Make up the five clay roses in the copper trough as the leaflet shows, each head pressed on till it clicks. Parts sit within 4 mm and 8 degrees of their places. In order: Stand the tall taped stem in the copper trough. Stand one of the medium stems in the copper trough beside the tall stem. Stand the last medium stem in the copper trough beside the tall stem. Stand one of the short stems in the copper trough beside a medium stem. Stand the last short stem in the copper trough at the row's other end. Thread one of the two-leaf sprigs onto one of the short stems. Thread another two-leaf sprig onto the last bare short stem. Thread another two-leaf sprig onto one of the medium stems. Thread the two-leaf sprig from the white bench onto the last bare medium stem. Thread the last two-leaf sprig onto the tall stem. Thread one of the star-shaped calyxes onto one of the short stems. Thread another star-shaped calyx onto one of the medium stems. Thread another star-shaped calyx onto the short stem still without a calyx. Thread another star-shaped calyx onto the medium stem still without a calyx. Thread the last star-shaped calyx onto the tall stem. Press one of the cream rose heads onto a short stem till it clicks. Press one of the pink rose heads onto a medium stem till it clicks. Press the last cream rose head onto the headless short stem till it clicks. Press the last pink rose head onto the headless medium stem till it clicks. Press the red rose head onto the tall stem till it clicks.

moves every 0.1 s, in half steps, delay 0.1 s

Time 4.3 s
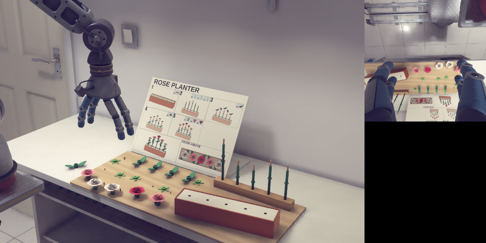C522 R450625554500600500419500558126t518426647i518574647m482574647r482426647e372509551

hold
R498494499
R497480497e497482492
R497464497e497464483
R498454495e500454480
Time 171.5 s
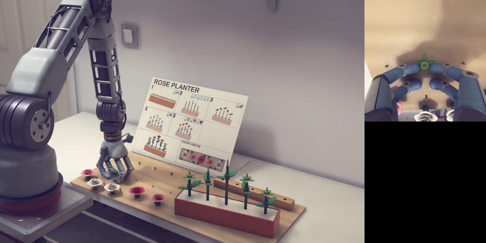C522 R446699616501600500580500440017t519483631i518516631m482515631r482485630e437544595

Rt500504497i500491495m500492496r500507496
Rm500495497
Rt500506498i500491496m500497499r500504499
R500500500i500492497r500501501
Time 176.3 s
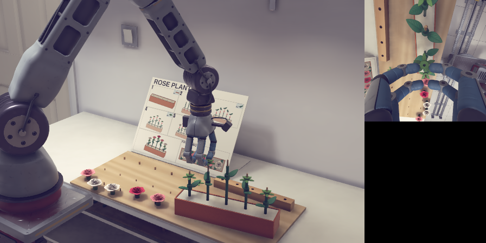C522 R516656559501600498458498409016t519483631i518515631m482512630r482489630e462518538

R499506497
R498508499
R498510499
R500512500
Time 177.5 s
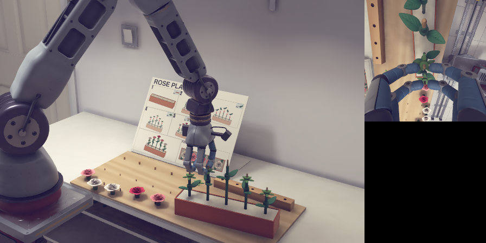C522 R516662558501600497458498409016t519483631i518515631m482512630r482489630e466521539

hold
Ri500496498
Rm500499500r500501500
Ri500497499
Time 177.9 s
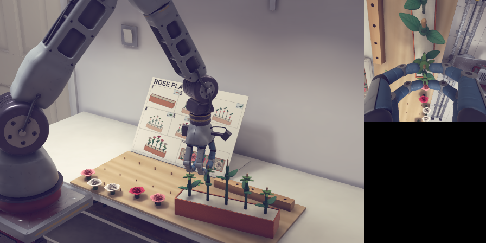C522 R516662558501600497458498409016t519483631i518515631m482512630r482488630e466521539

Rt500501500i500499500m500499500r500501500
Rt500499500i500501500m500501500r500499500
Rm500502500r500498500
Rt500498500i500502500
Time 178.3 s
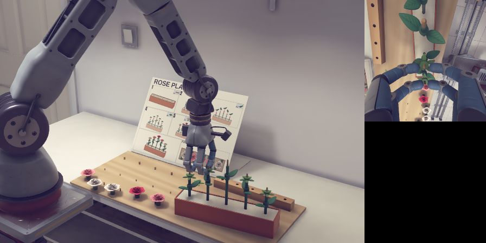C522 R516662558501600497458498409016t519483631i518515632m482512630r482489630e466521539

Rt500497499i500504499m500506500r500494500
Rt500494499i500507499m500509500r500490500
Rt500496499
R500498500t500499500
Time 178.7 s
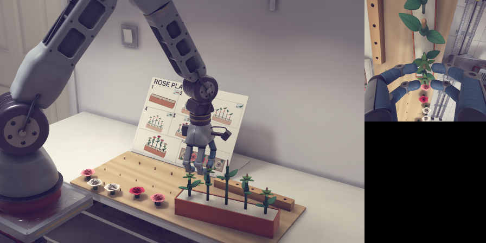C522 R516662558501600497458498409027t519478631i518521631m482519630r482481630e466521539

R500484500i500501500
R501468503
R500452515
R497446531500496500500
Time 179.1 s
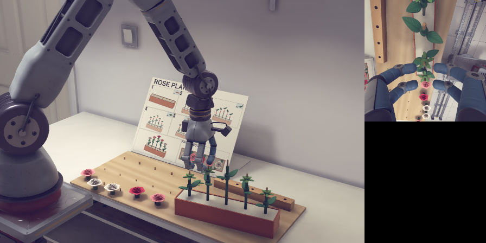C522 R516659558501600497458498409029t519478631i518523631m482522630r482477630e464519539

R495460550502494501500
R493490565502492501500
R491530573502492501500
R492558575502490501500
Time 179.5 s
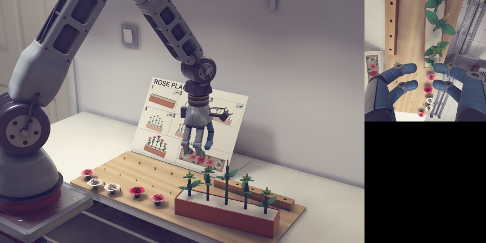C522 R515652570501600498462498407029t519478631i518523631m482522630r482477630e459517541

R494578576502490501500
R491582577502490501500
R490584579502490501500
R492582580503490499500
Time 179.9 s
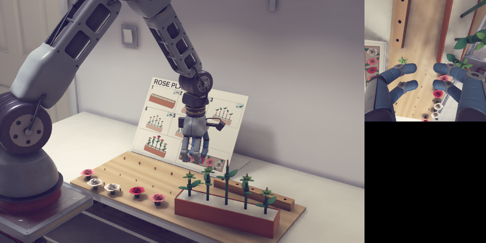C522 R513666583500600498468498405029t519478631i518523631m482522630r482477630e466526553

R490582579503490499500
R490578575502490501500
R493568565502492501500
R495552550503494499500
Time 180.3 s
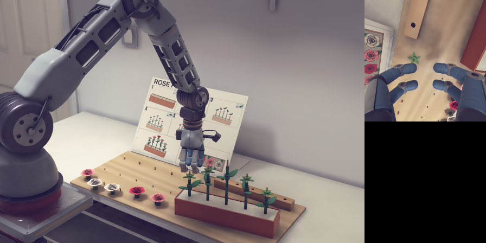C522 R511684601500600499476499403029t519478631i518523631m482522630r482477630e471540567

R497532531
R498520519500498500500
hold
hold
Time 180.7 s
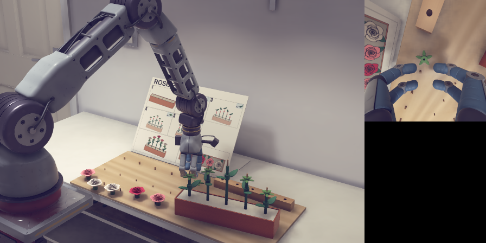C522 R511691607500600499478499402029t519478631i518523631m482522630r482477630e472547573

hold
hold
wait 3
R500510500
R500518500502500501500
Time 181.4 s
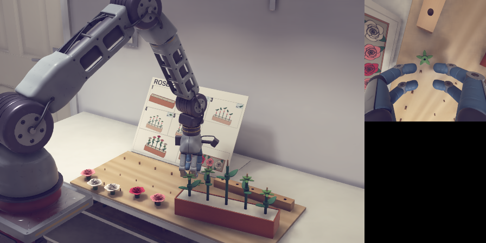C522 R511691607500600499478499402029t519478631i518523631m482522630r482477630e472547574

R500528500
R501530498
R500532500
R500526500
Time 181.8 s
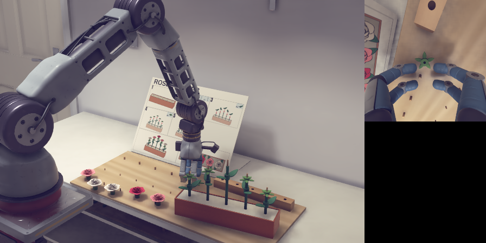C522 R511696607500600500478500402029t519478631i518523631m482522630r482477630e474551575

R500518500
R500510500t500502500i500498500m500499500r500501500
Rt500505500i500495500m500496500r500505500
hold
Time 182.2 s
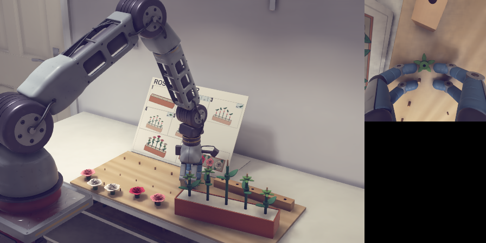C522 R511699607500600500478500402028t519479630i518522630m482522630r482478630e475554576

Ri500495500m500496500r500505500
Rt500502500i500495500m500496500r500500501
Rt500502500m500496500r500499500
Rt500503500
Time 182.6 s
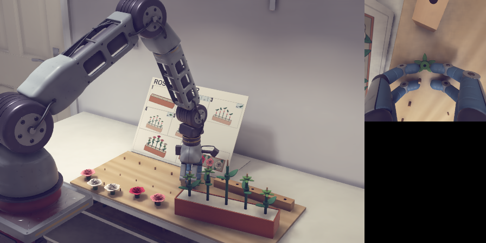C522 R511699607500600500478500402019t519483630i518517630m482517630r482481630e475554576

Rt500499500i500499500m500499500r500501500
Rt500501499i500496499m500497499r500505499
Rt500503498i500493497m500495497r500508497
Rt500504497i500492496m500494496r500509496
Rt500504498m500496498
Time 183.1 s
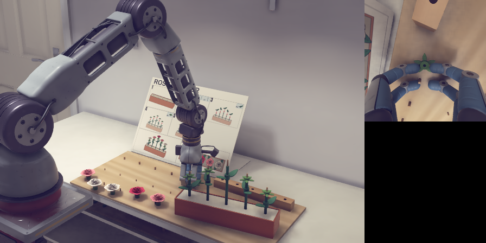C522 R511699607500600500478500403017t519483630i518516630m482511628r482482630e475554576

Rr500506497
Rr500504498
R501494498t500506498i500490496m500498500r500506498
R501484498
R503466499
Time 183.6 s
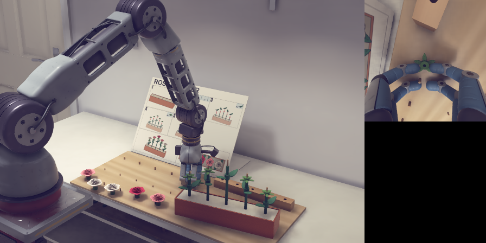C522 R511699607500600500478500402017t519483630i518516630m482509627r482485629e475554576

R503450497500502500500t499507497m500499500r500505498
R506440481500504500500t499505498i500494498m500502502r500500501
R513436462500504500500t500503498i500496498m500504502r500496502
R520432441500506500500i500496498m500504502
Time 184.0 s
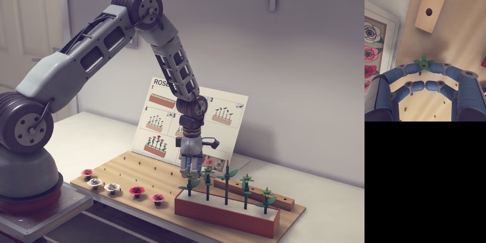C522 R511690606500600500477500403016t518483631i518515631m482507627r482491627e473547573

R523430429499508502500
R527428422499510502500
R529428421500510500500
R527428420500510500500
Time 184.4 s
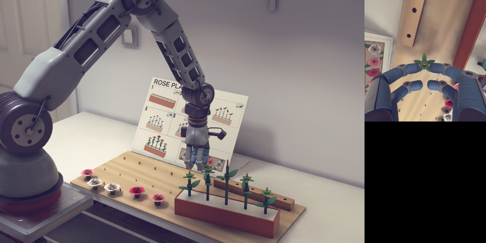C522 R516676592500600500472500404016t519483631i518515631m482511629r482487629e471535561

R527430422499508502500
R528430423497508501500
R529430421498508499500
R527430422498510499500
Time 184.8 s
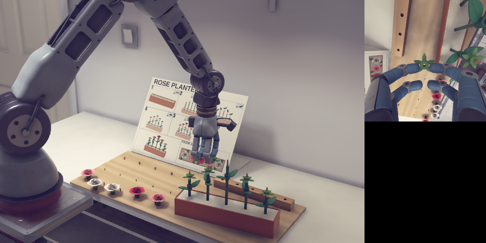C522 R521661576500600501466500406016t519483631i518515631m482511629r482487629e468525547

R525436426499510502500
R522452437499508502500
R520472447
R512486464498504499500
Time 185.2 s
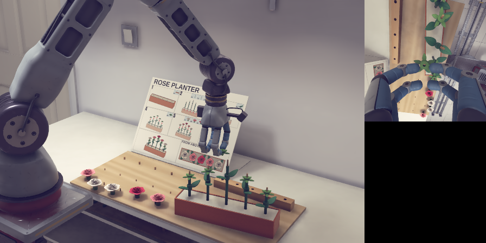C522 R527649561500600501459500409016t519483631i518515631m482511629r482487629e464519537

R508494477
hold
R502500496
hold
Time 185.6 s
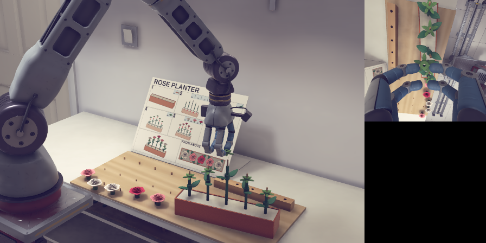C522 R528647556500600500458500409016t519483631i518515631m482511629r482487629e464518534

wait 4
R501502498
R501504494
R501506487499500497500
R503508484
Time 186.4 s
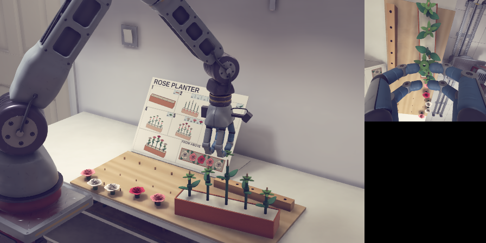C522 R529647555500600500458500409016t519483631i518515631m482511629r482487629e464518534

R502508486499500497500
R502508490499500497500
R502508495
R501508498
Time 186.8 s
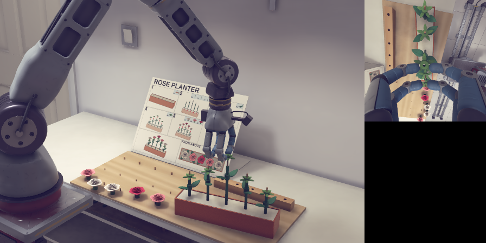C522 R529649553502600499458500409016t519483631i518515631m482511629r482487629e464518533

R498508499
R497508501
R499512502
R500516500
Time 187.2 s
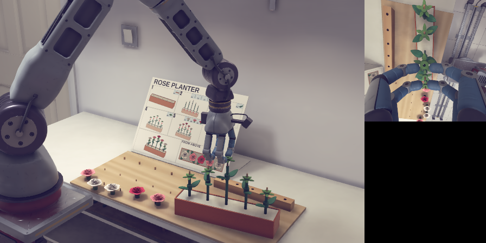C522 R529651552502600499458500409016t519483631i518515631m482511629r482487629e465519533

R500516500
R500516500
R500514500
R500512500
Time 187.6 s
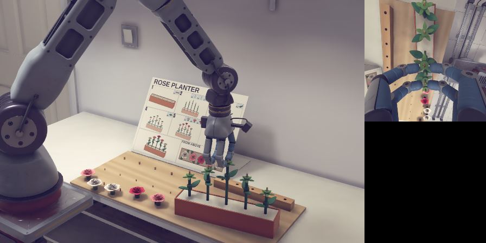C522 R529654552502600499458500409016t519483631i518515631m482511629r482487629e467520534

hold
hold
hold
Rt500501499i500498499
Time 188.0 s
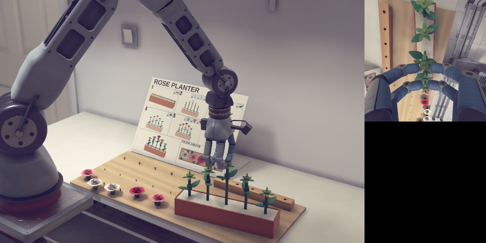C522 R529655552502600499458500409016t519483631i518515631m482511629r482487629e468521534

Rt500500499i500499500
Rt500499500i500501500
Rm500501500r500499500
Rt500498500i500502500m500502500r500498500
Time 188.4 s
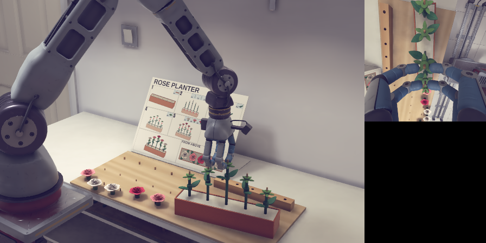C522 R529655552502600499458500409017t519482630i518515631m482511629r482487629e468521534

Rt500496500i500505500m500508501r500494501
Rt500495500i500506500m500510501r500492501
R500498500t500497500
R500490500
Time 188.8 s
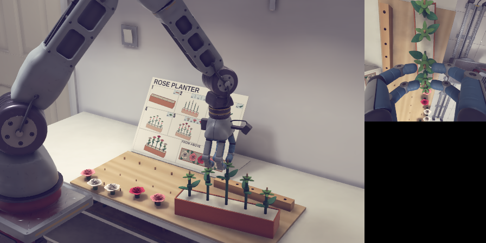C522 R529655552502600499458500409027t519478630i518521631m482519630r482480630e468521534

R500480500m500502500
R500464500
R500456500
R500460500
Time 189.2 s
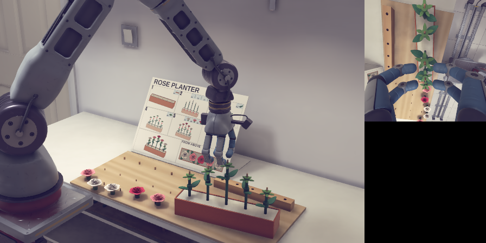C522 R529650552502600499458500409029t519477630i518522631m482522630r482478630e466519533

R500474500
R500486500
hold
hold
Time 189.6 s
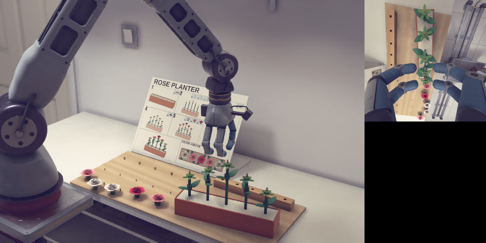C522 R529645552502600499458500409029t519477630i518522631m482522630r482478630e462516532

hold
Rt500498503i500502502m500502503r500498503
Rt500488510i500513510m500513511r500487511
Rt500470517i500532517m500531517r500469517
Rt500460513i500539513m500539513r500461513
Rt499469505i500533505m500533505r500467505
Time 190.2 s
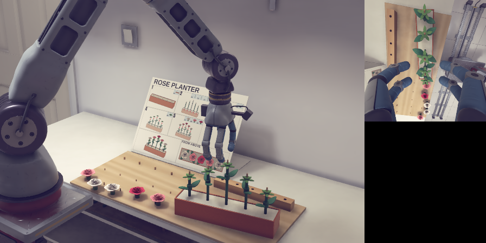C522 R529645552502600499458500409074t519455646i518545646m482545646r482455646e462516532

Rt499479499i500522499m500522499r500478499
Rt500490498i500511498
hold
hold
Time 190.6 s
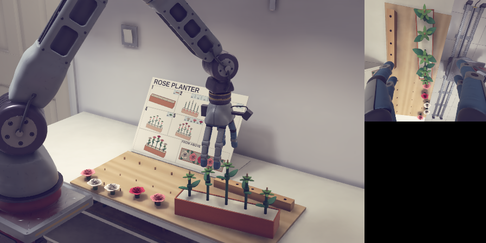C522 R529645552502600499458500409126t518427647i518573647m482573647r482427647e462516532

R489504504500496500500t500506500i500497500m500496500r500504500
R475510511500490500500t500510500i500493500m500493500r500507500
R452518522500480500500t500512500i500491500m500491500r500509500
R433526531500472500500t500509500i500490500m500490500r500510500
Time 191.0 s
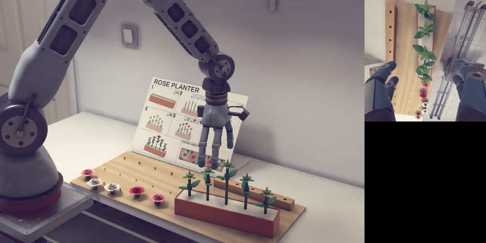C522 R527646553502600499461500408121t519432647i518570647m482569647r482431647e461516532

R418532535502464501500t500507500i500490500m500490500r500510500
R414534540501462503500t500504500i500490500m500490500r500510500
R411534541499462502500t500504500i500489500m500489500r500511500
R411534541500462500500t500505500i500489500m500489500r500511500
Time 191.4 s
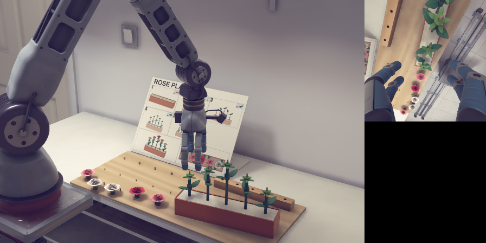C522 R509652562502600500486500401096t519444647i518555647m482555647r482445647e457514536

R410534538502462501500t500507500i500489500m500489500r500511500
R412534539501462503500t500508500i500489500m500489500r500511500
R411534541499462502500t500508500i500489500m500489500r500511500
R411534541500462500500t500508500i500488500m500489500r500511500
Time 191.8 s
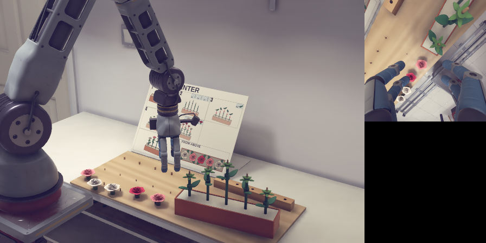C522 R491659570501600500513500401073t519452647i518542647m482541647r482459647e452514543

R411534541502462501500t500508500i500495500m500495500r500505500
R412534539501462503500t500508500i500495500m500495500r500505500
R412534539501462503500t500509500i500496500m500496500r500504500
R411534541499460502500t500505500
